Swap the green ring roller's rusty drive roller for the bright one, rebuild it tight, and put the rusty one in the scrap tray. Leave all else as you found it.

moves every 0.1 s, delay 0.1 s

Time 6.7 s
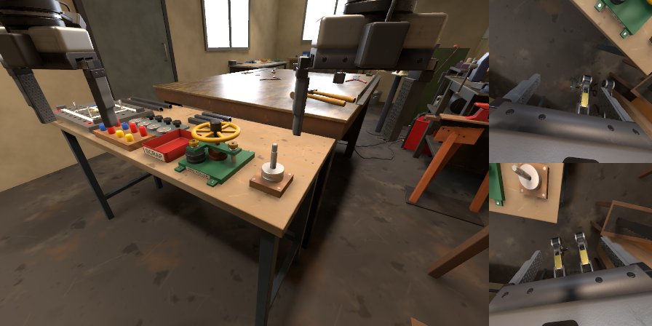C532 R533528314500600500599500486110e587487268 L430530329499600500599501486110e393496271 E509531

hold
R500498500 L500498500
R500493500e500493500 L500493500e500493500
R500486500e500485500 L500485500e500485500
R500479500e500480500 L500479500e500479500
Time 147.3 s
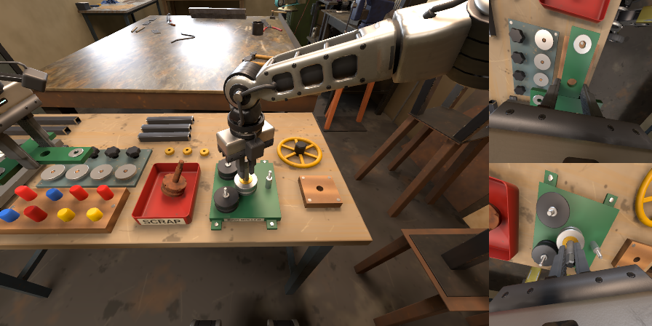C546 R500592329500600500586500552015e564513305 L402568317500600500502500400037e374524252 E500546

hold
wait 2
R501500499
hold
hold
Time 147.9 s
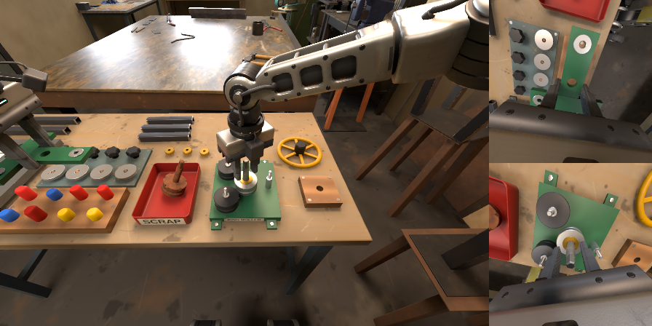C546 R500592329500600500586500552036e564513306 L402568317500600500502500400037e374524252 E500546

hold
R500491500 L505497500
R500481500 L511497501
R502467500 L520497502
R505458499500501500500e508477491 L528498503
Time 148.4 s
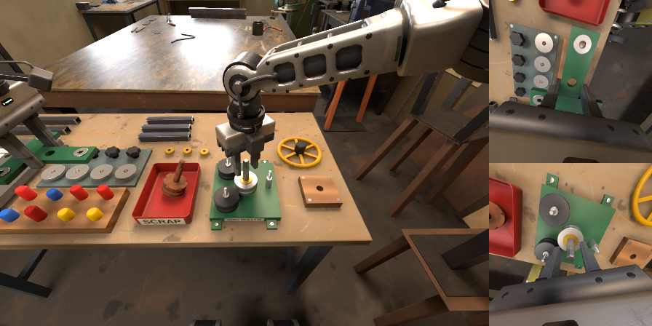C546 R501585330500600500586500551036e565509304 L406568318500600500502500400037e374524254 E500546

R514459499500502500500 L538498504
R525468498500503500500 L545497505
R540480498500504500500 L549497506e515487528
R551490497500504500500 L549497506e518485529
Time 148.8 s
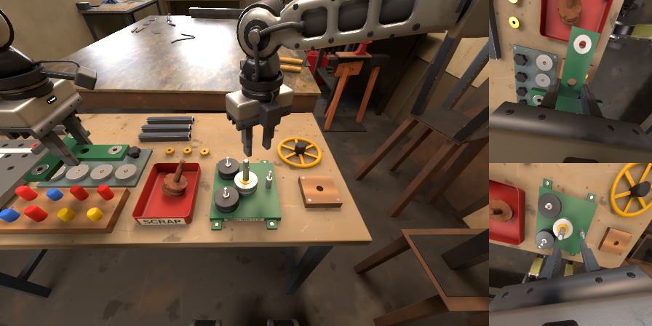C546 R511570329500600500588500548036e575502299 L425568320500600500502500400037e379519265 E500546

R559496497500504500500 L548497505e520487530
R562497497500504500500 L548497505e522489530
R563498497500504500500 L548498505e525490530
R564499496500504500500 L548498506e529490530
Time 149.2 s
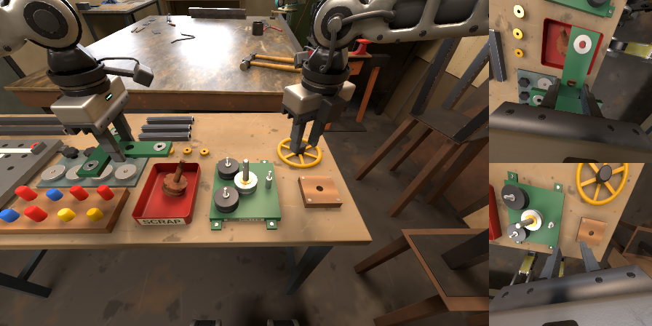C546 R537569328500600500591500542036e597503289 L445568323500600500502500400037e389515278 E500546

R564498496499504499500 L549497506e531490529
R563498497499504499500 L549497505e533491527
R561497497500504500500 L548497505e535492525
R557498497500504500500 L548498505e537494523
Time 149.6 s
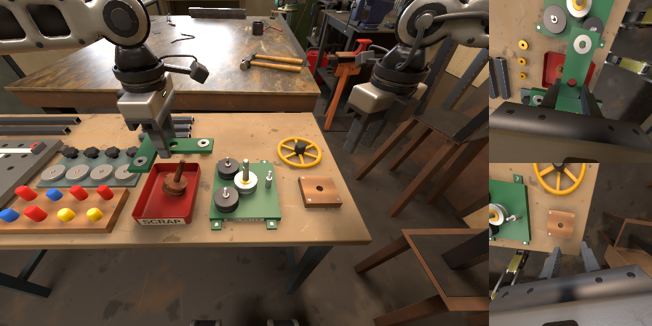C546 R564568327499600500593501537036e614508274 L467568325500600500502500400037e403511290 E500546

R545498497500504499500 L548497506e539494521
R531499498500504499500 L547498506e540496519
R519499499500503499500 L544499505e539498516
R511500499500502499500 L539502504e534501512
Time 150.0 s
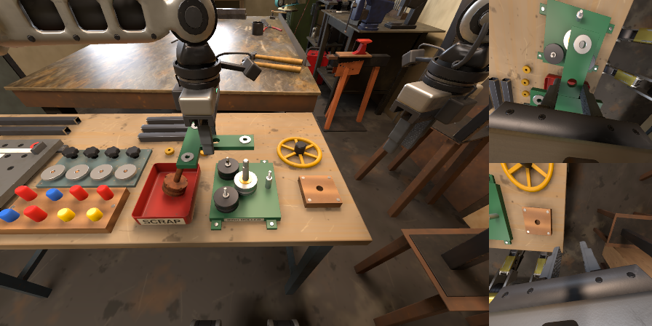C546 R579568326500600500595500532036e620512267 L487568328500600500502500400037e421510299 E500546

L530508504e527504509
R501499500500501500500 L522515503e520507507
L512520501e511508505
L506519500
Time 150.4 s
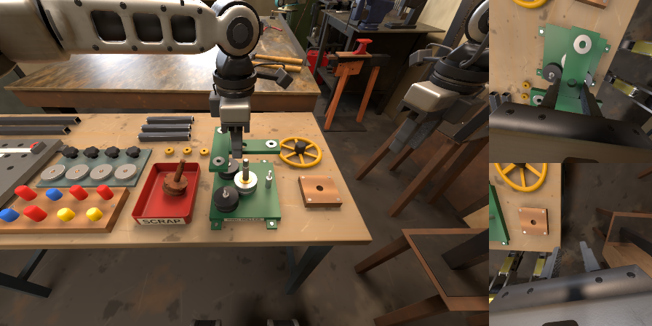C546 R581568326500600500595500530036e620512266 L497575329500600500502500400037e430513303 E500546

R499500500 L501514500
L500507500
L500502499
hold
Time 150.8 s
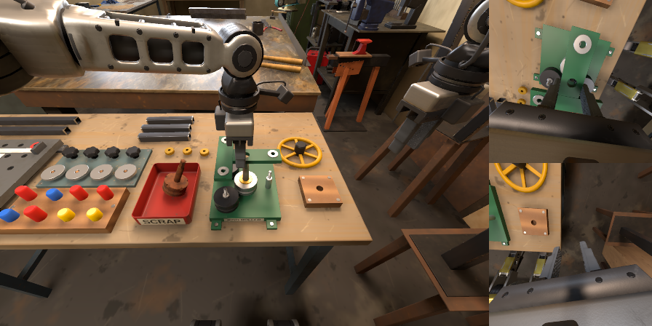C546 R580568326500600500595500530036e620512266 L498580329500600500502500400037e431515304 E500546

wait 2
L500498500
L499499500
L499501500
L500502500
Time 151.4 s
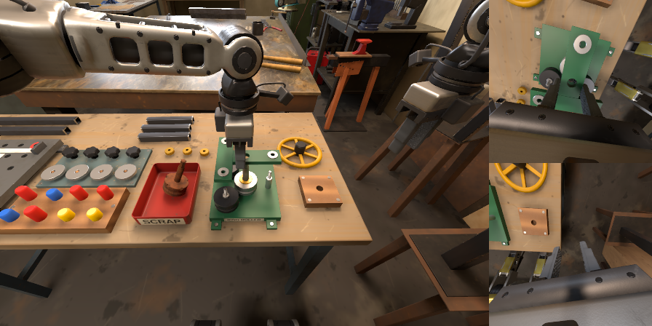C546 R580568326500600500595500530036e620512266 L497581329500600500502500400037e430516304 E500546

L500503500
L500503500
L500503500
L500503500
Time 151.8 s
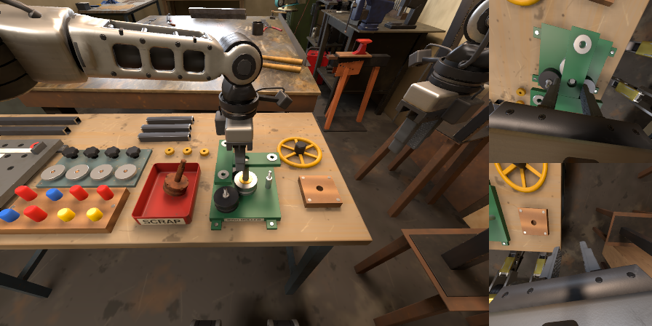C546 R580568326500600500595500530036e620512266 L497583330500600500502500400037e430517304 E500546

L500504499
L500504499
L500503500
L500503500
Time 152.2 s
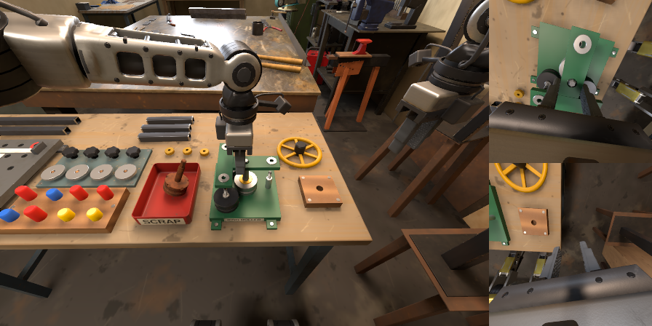C546 R580568326500600500595500530036e620512266 L497585329500600500502500400037e431518304 E500546

L500503500
L500503500
L500503500
L500504500
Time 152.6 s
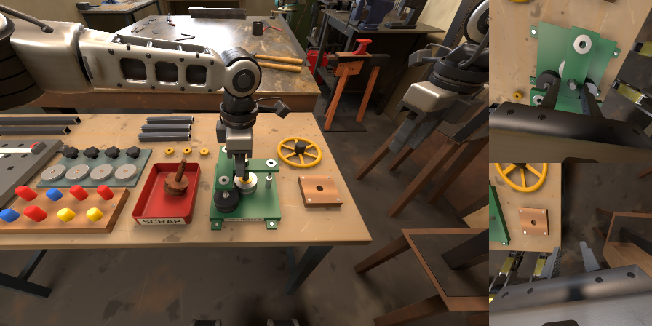C546 R580568326500600500595500530036e620512266 L497588330500600500502500400037e431519305 E500546

L500504500
L500503500
L500503500
L500503500
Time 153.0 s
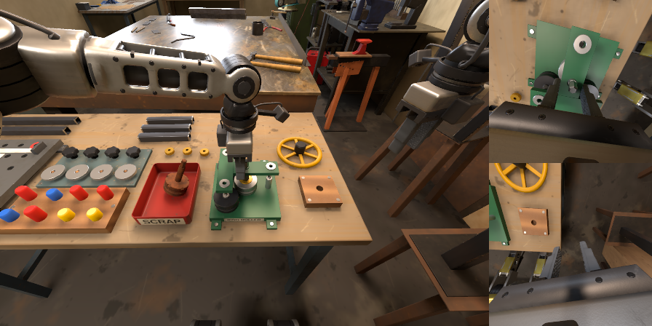C546 R580568326500600500595500530036e620512266 L498590330500600500502500400037e431521305 E500546

L500503500
L500503500e501499500
L500504500e501499500
L500503500e500501500
